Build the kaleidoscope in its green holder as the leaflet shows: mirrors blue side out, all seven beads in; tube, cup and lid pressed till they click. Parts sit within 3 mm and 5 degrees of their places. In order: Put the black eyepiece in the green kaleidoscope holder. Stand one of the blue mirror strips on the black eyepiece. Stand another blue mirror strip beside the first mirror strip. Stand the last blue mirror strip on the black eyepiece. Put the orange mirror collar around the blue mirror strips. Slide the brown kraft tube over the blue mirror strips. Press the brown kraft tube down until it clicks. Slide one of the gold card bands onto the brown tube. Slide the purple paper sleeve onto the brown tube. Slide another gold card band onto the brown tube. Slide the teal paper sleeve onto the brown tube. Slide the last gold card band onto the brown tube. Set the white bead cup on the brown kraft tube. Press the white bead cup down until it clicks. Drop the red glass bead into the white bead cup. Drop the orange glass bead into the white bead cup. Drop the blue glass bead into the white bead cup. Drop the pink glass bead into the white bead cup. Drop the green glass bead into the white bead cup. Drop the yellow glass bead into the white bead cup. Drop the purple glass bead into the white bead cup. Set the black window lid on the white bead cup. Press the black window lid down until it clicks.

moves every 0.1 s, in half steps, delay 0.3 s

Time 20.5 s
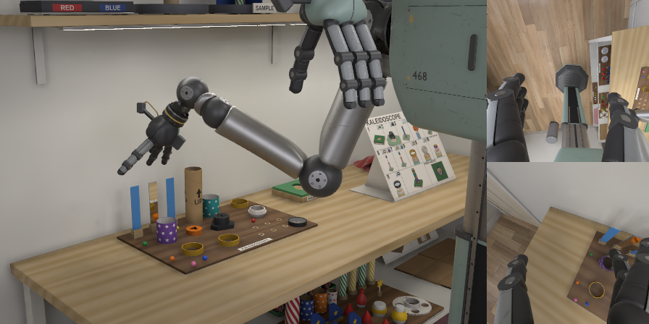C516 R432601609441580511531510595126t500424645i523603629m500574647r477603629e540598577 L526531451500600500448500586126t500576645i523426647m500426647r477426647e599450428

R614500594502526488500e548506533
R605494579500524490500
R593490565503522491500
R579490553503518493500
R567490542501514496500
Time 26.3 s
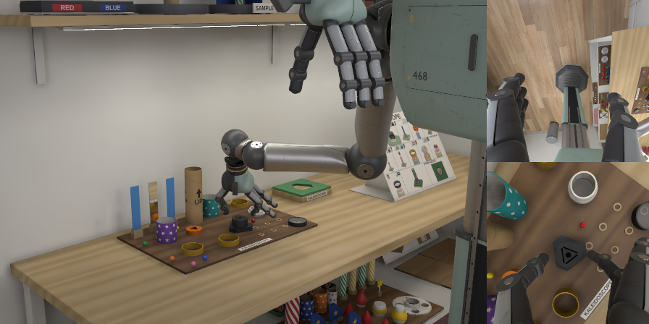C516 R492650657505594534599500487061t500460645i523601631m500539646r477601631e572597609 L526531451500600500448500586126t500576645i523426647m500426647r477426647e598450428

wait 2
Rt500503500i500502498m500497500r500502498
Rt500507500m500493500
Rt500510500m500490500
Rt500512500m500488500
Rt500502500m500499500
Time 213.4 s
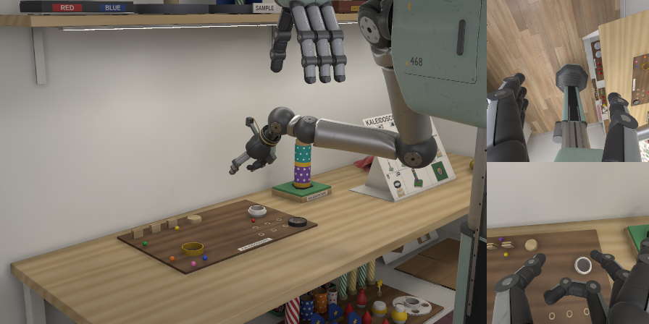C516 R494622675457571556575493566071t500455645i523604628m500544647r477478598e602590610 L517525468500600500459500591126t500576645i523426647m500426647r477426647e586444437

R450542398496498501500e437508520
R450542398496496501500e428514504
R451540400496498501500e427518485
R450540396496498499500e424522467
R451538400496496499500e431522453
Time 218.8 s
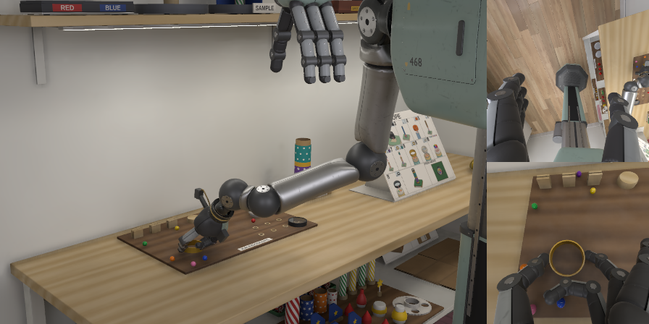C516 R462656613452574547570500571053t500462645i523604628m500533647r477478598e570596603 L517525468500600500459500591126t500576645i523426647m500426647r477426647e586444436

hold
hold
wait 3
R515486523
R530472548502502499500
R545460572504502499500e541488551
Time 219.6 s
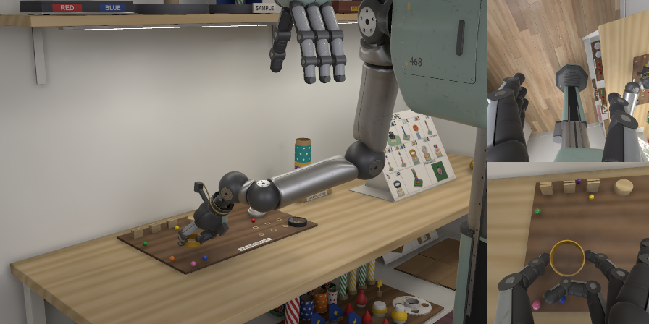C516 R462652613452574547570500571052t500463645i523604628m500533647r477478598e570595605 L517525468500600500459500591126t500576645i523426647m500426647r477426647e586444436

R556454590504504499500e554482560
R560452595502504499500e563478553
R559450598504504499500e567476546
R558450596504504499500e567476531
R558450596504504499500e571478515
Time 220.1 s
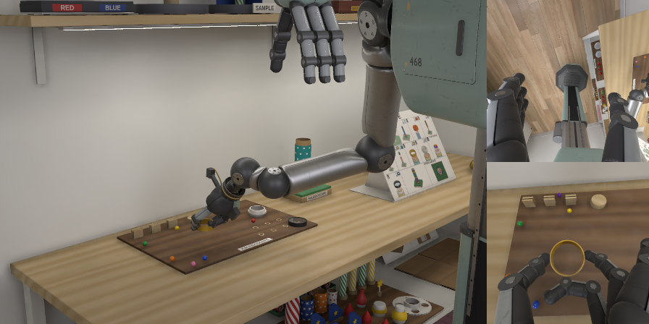C516 R471644628454574549571498570052t500463645i523604628m500533647r477478598e579593615 L517525468500600500459500591126t500576645i523426647m500426647r477426647e586444436

R558450596504504499500e568484498
R558450596504504499500e561490479
R558450596504504501500e549498461
R558450596504504501500e530508450
R559448598504504499500e508516448
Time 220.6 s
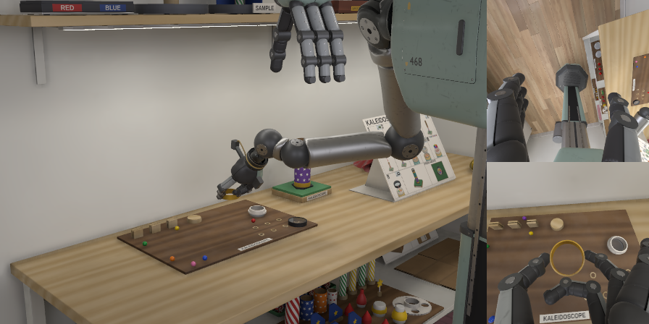C516 R487631655457573553574495567052t500463645i523604628m500533647r477478598e599587621 L517525468500600500459500591126t500576645i523426647m500426647r477426647e586444436

R559450600506504498500e486520452
R560452602506504498500e467522464
R562456601504504499500e452518484
R566460602503506497500e446514507
R566464602501506496500e448506529
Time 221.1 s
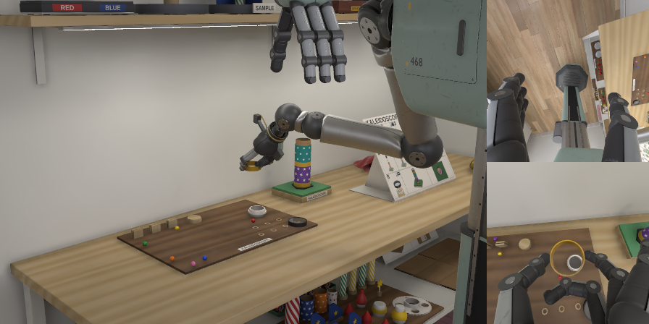C516 R503618683460571558576492564052t500463645i523604628m500533647r477478598e605590607 L517525468500600500459500591126t500576645i523426647m500426647r477426647e586444437

R566470602501508496500e457496547
R569474603501510496500e469488559
R570482601499508496500e481482564
R570484603498510494500e492474569
R570486603500510494500e505468571
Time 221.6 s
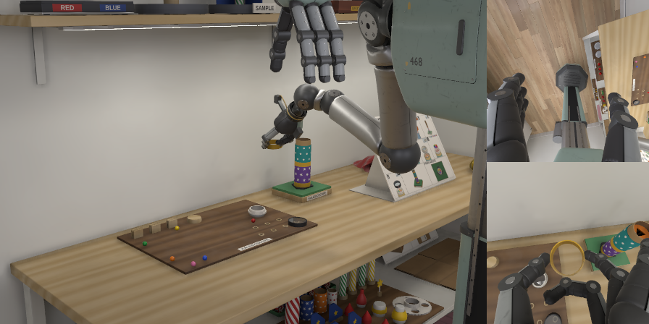C516 R520608710465571561580488559052t500463645i523604628m500533647r477478598e591592611 L517525469500600500459500591126t500576645i523426647m500426647r477426647e586444436

R564490596500510494500e512464565
R552502575501508496500e516468550
R537512550501506496500e517478531
R521510521499504498500e512490513
Re505496505
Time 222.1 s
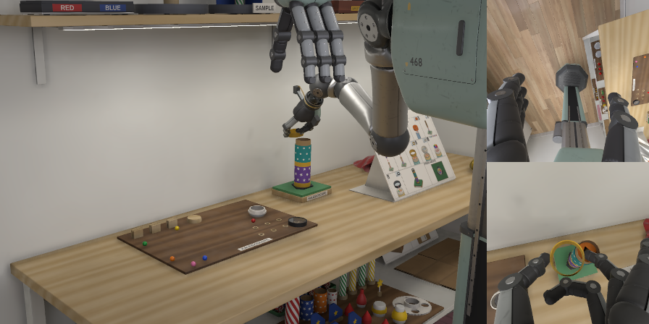C516 R538605738474573563584485553052t500463645i523604628m500533647r477478598e590585629 L517525469500600500459500591126t500576645i523426647m500426647r477426647e586444436

hold
R502498499
hold
hold
hold
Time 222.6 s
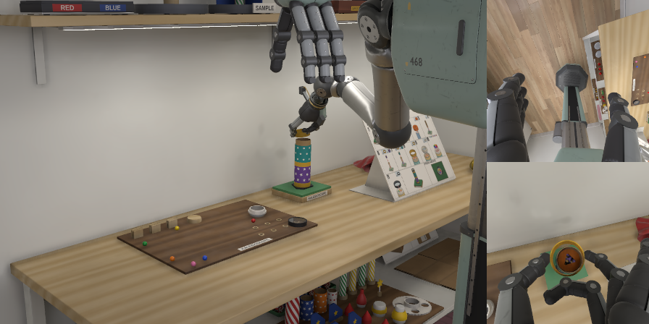C516 R543607745477574563585484550052t500463645i523604628m500533647r477478598e592582633 L517525468500600500459500591126t500576645i523426647m500426647r477426647e586444436

hold
R503498495
hold
hold
hold
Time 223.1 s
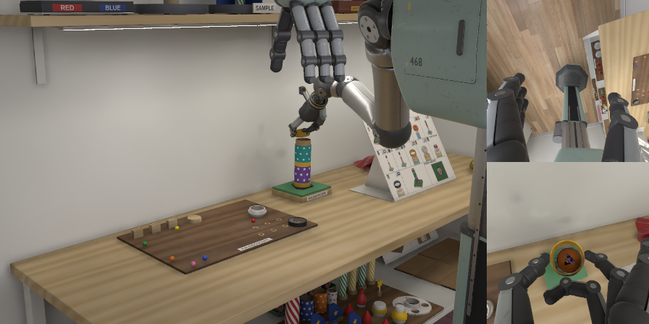C516 R543607746477574563585484550052t500463645i523604628m500533647r477478598e592582633 L517525469500600500459500591126t500576645i523426647m500426647r477426647e586444436

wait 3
Rt500498500m500502499
hold
Rt500497501
Rt500498501m500501500
Rt500500501
Rt500501500
hold
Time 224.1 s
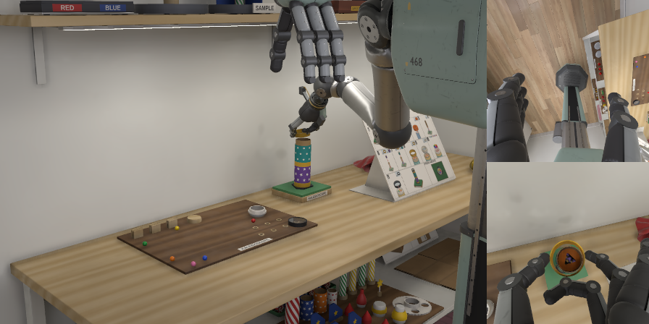C516 R543607745477574563585484550055t500462645i523604628m500535646r477478598e592582633 L517525469500600500459500591126t500576645i523426647m500426647r477426647e586444436

Rt500501499m500499500
hold
hold
hold
hold
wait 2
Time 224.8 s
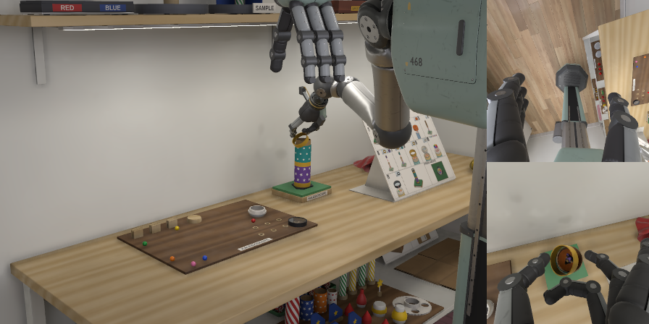C516 R543607745477574563585484550054t500462645i523604628m500534646r477478598e592582633 L517525469500600500459500591126t500576645i523426647m500426647r477426647e586444436

hold
hold
Rt500493500m500504500
hold
Rt500493500m500504500
Rm500504500
Rm500504500
Rm500504500
Rm500504500
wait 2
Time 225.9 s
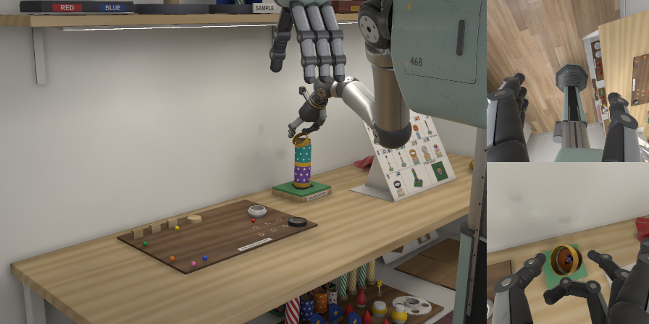C516 R543607745477574563585484550068t500455645i523604628m500541646r477478598e592582633 L517525469500600500459500591126t500576645i523426647m500426647r477426647e586444436

Rm500502500
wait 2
R499500496508498492500
R496502493516494483500
R495506491517492479500
R495506491518492476500
R495506491520492476500
R493508491520492476500
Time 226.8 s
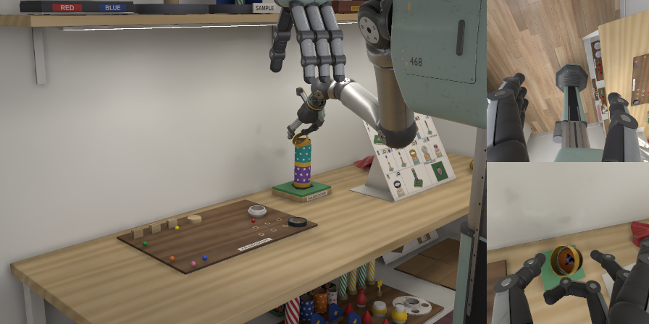C516 R543608745480572567583476551072t500455645i523604628m500544646r477478598e597582632 L517525469500600500459500591126t500576645i523426647m500426647r477426647e586444436

R493508491520492474500
R495508491518494474500
R498510492516494475500
R501512496514494477500e516450541
R507514502511496487500
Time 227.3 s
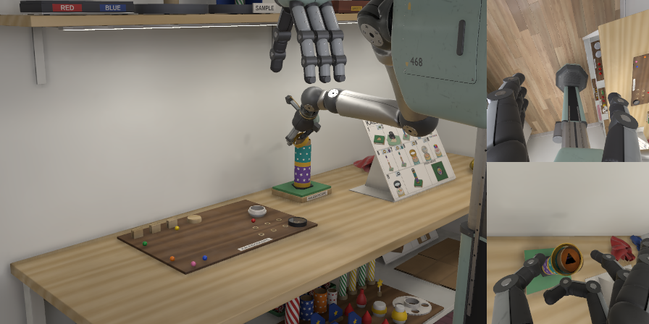C516 R541609743491562578569448550072t500455645i523604628m500544646r477478598e611573636 L517525469500600500459500591126t500576645i523426647m500426647r477426647e586444437

R512514507
R510508506500500500500
R506502500
hold
hold
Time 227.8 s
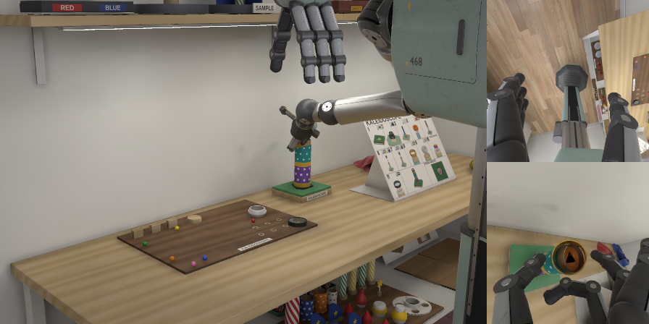C516 R541613743497554584558432546072t500455645i523604628m500544646r477478598e615564643 L517525469500600500459500591126t500576645i523426647m500426647r477426647e586444436

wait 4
Rt500506500m500496500
hold
Rt500506500m500496500
Rt500505500m500497500
Rt500505500m500497500
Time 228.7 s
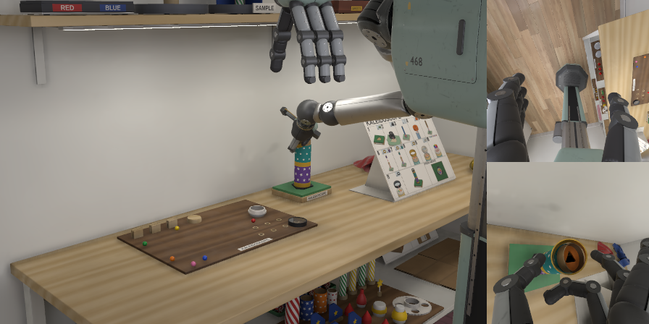C516 R542614743497555584558433546071t500455645i523604628m500544646r477478598e615564643 L517525469500600500459500591126t500576645i523426647m500426647r477426647e586444436

Rt500505500m500497500
Rm500497500
Rm500497500
hold
hold
Rt500503500m500498500
Rt500504500
Rm500498501
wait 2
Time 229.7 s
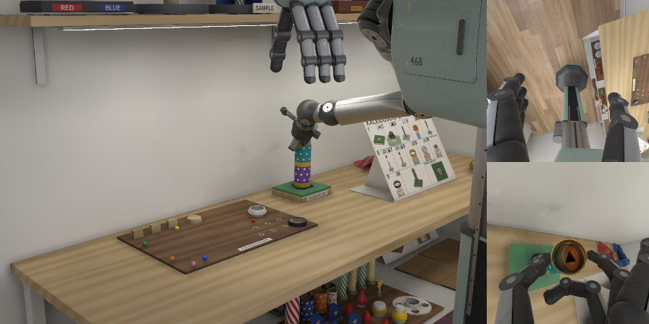C516 R542614743497555584558433546055t500465645i523604628m500537646r477478598e615564643 L517525469500600500459500591126t500576645i523426647m500426647r477426647e586444436

Rm500496500
R501494498498502501500t500501500m500497500
R501492498497502503500
R502490499494502508500
R502490501491500511500
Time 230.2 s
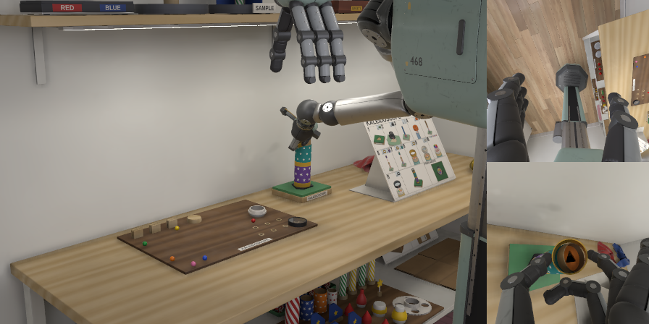C516 R542614743497555584558433546053t500467645i523604628m500538647r477478598e615564643 L517525469500600500459500591126t500576645i523426647m500426647r477426647e586444436

R505488503486500516500
R509488504483500521500
R510488506482500524500
R512490507480500524500e464534481
R512492507482500524500
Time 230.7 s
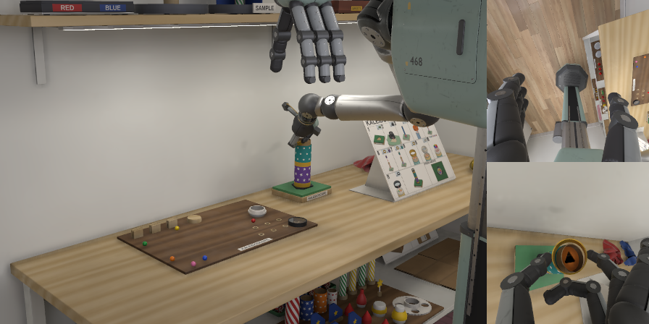C516 R542612744493561579564442550053t500466645i523604628m500537648r477478598e612570638 L517525469500600500459500591126t500576645i523426647m500426647r477426647e586444436

R510494506483498521500
R507494504485498519500
R507496502486500516500
hold
hold
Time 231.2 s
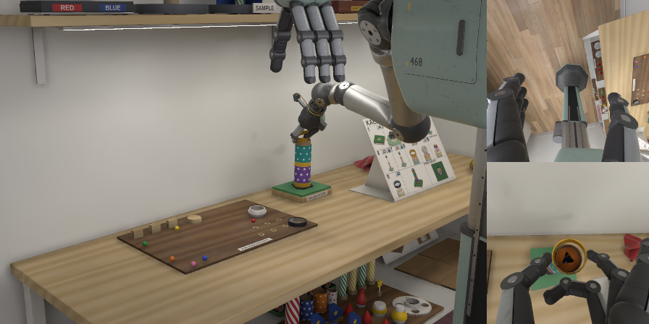C516 R544610745478570568574467559053t500466645i523604628m500537648r477478598e603579633 L517525469500600500459500591126t500576645i523426647m500426647r477426647e586444436

R504498499500500500500
hold
hold
hold
hold
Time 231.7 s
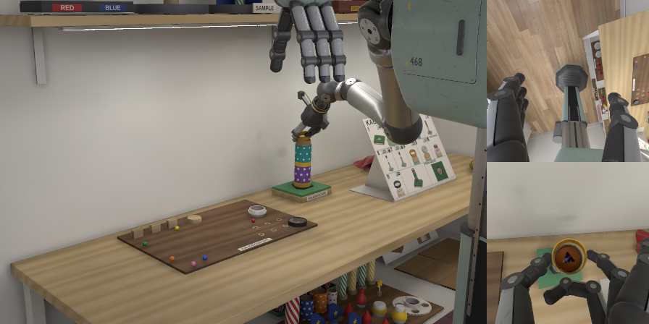C516 R544610745473573563576476560053t500466645i523604628m500537648r477478598e599580634 L517525469500600500459500591126t500576645i523426647m500426647r477426647e586444436

hold
hold
R502498501
hold
Rt500499500m500501499
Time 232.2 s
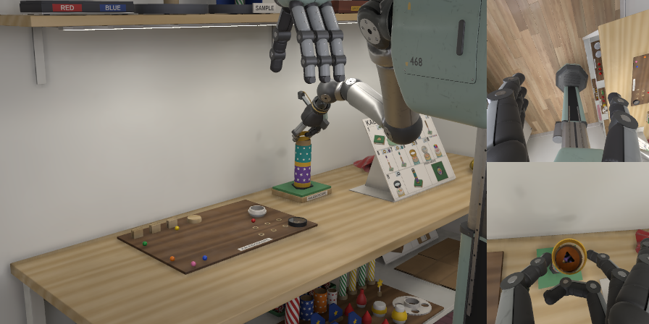C516 R544610745473573563576476560052t500466645i523604628m500537648r477478598e599580634 L517525469500600500459500591126t500576645i523426647m500426647r477426647e586444436

Rt500498500
Rm500502499
R503500497502500501500t500498499m500499499
R503500495504498501500t500500499m500499500
R506500498t500501500m500498500
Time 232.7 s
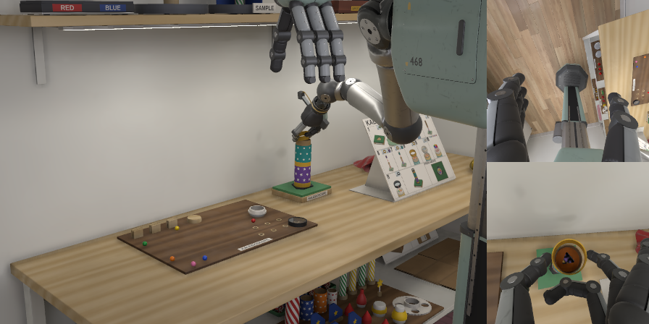C516 R544610746473573563576476560054t500466645i523604628m500537647r477478598e599579634 L517525469500600500459500591126t500576645i523426647m500426647r477426647e586444436

R507498502501500502500
R507500502494500508500
R507502502489500513500t500502500m500498500
R507502502488500516500t500503500
R507502502488500516500
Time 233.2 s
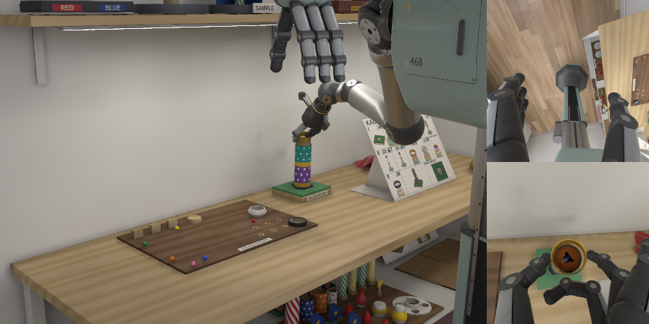C516 R544611745472571564576475561054t500465645i523604628m500537646r477478598e600580633 L517525468500600500459500591126t500576645i523426647m500426647r477426647e586444436

R506502500489500513500
R504502501491500511500
R502504499492500508500
R501506498495500505500
R501508498497500503500
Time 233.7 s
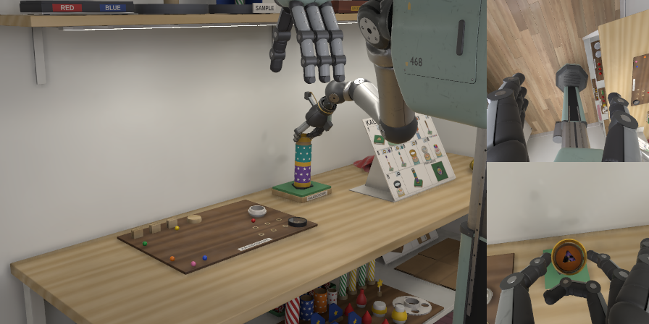C516 R545612746462573557578492562053t500466645i523604628m500537647r477478598e596579636 L517525469500600500459500591126t500576645i523426647m500426647r477426647e586444436

R502510499499500502500
R502508501
R504508499
R504504499
hold
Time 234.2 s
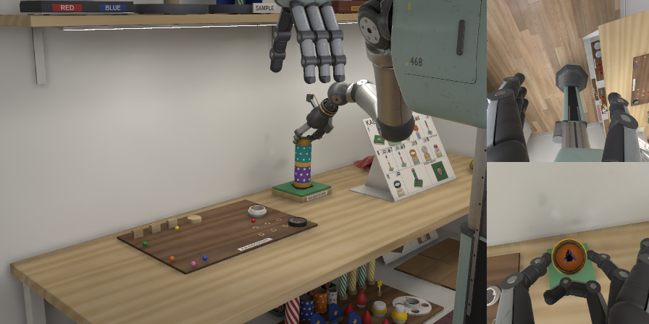C516 R545614746459574553578499562053t500466645i523604628m500537647r477478598e595579637 L517525469500600500459500591126t500576645i523426647m500426647r477426647e586444436

hold
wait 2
Rt500493500m500504500
hold
Rm500504500
Rt500493500m500504500
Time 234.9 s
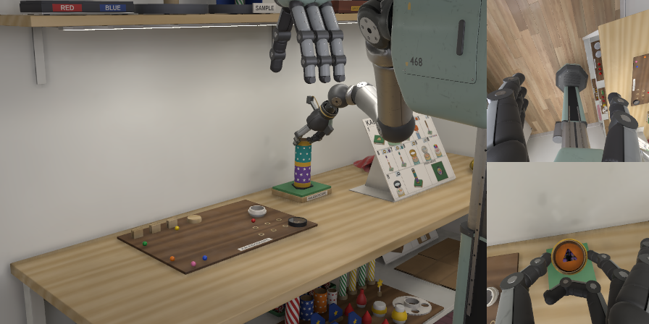C516 R545616746459574553578499563053t500466645i523604628m500537647r477478598e595579636 L517525469500600500459500591126t500576645i523426647m500426647r477426647e586444436

Rt500494500m500504500
Rt500494500
hold
Rt500498500
hold
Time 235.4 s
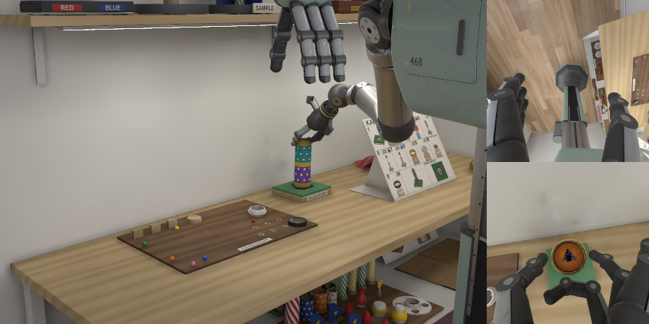C516 R545616746459574553578499562067t500457645i523604628m500542647r477478598e595579636 L517525469500600500459500591126t500576645i523426647m500426647r477426647e586444436

hold
R515482481
R530466460
R534464443498502501500
R522476431
R486516427498504499500
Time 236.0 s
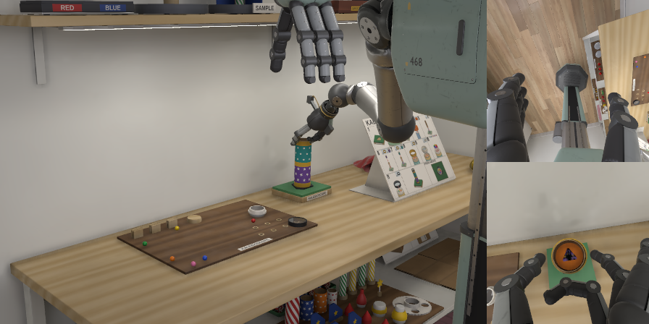C516 R546614745459574553578499563071t500454645i523604628m500544647r477478598e596580636 L517525469500600500459500591126t500576645i523426647m500426647r477426647e586444436

R451558429496506499500
R431574430496506499500
R428576429498508499500e486532421
R429570426501508502500e500526419
R430566422503506503500
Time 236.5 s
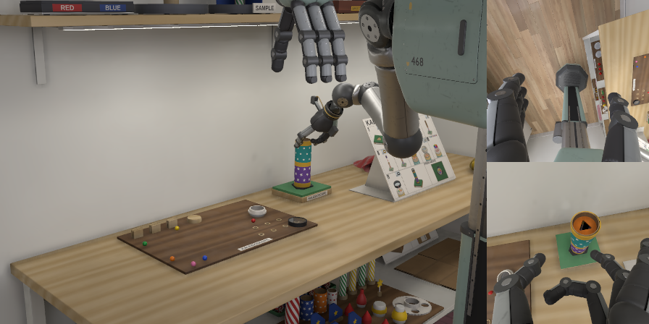C516 R545615727461575553580499560072t500454645i523604628m500544647r477478598e596588622 L517525468499600500459500591126t500576645i523426647m500426647r477426647e586444437

R430558420508506506500
R424556415510506507500
R424552413513506509500
R427546417515506508500
R441538431514506506500e486504456
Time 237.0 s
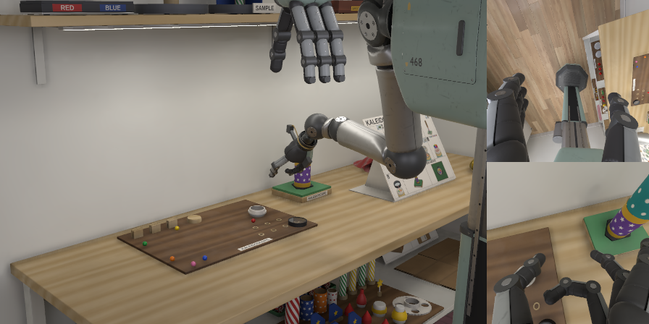C516 R525635706463574556584500555072t500454645i523604628m500544647r477478598e594594600 L517525468500600500459500591126t500576645i523426647m500426647r477426647e586444437

R459528449510504506500
R480514472505502505500
hold
hold
hold
